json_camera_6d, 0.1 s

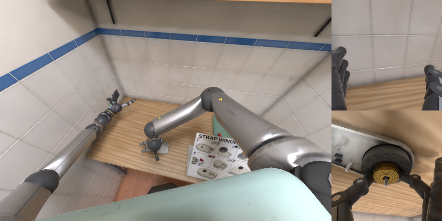R -81 226 752, -11 31 95, -94 27 -20, 41, tips 0 -31 145, 23 85 143, 0 28 146, -23 85 143. L -297 -100 808, 42 -72 55, 91 36 -22, 126, tips 0 76 145, 23 -74 147, 0 -74 147, -23 -74 147. Camera 767, 0 -63 -77
{"right": {"position": [-0.081, 0.226, 0.752], "rotation": [0.321, 0.911, -0.260, -0.941, 0.275, -0.199], "gripper": 0.041, "thumb": [0.000, -0.031, 0.145], "index": [0.023, 0.085, 0.143], "middle": [0.000, 0.028, 0.146], "ring": [-0.023, 0.085, 0.143]}, "left": {"position": [-0.297, -0.100, 0.808], "rotation": [0.041, -0.594, -0.803, 0.906, 0.362, -0.221], "gripper": 0.126, "thumb": [0.000, 0.076, 0.145], "index": [0.023, -0.074, 0.147], "middle": [0.000, -0.074, 0.147], "ring": [-0.023, -0.074, 0.147]}}

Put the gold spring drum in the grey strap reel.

{"right": {"position": [-0.081, 0.226, 0.753], "rotation": [0.322, 0.910, -0.261, -0.941, 0.276, -0.197], "gripper": 0.042, "thumb": [0.000, -0.031, 0.145], "index": [0.023, 0.085, 0.143], "middle": [0.000, 0.028, 0.146], "ring": [-0.023, 0.085, 0.143]}, "left": {"position": [-0.297, -0.100, 0.808], "rotation": [0.042, -0.594, -0.803, 0.905, 0.363, -0.221], "gripper": 0.126, "thumb": [0.000, 0.076, 0.145], "index": [0.023, -0.074, 0.147], "middle": [0.000, -0.074, 0.147], "ring": [-0.023, -0.074, 0.147]}}
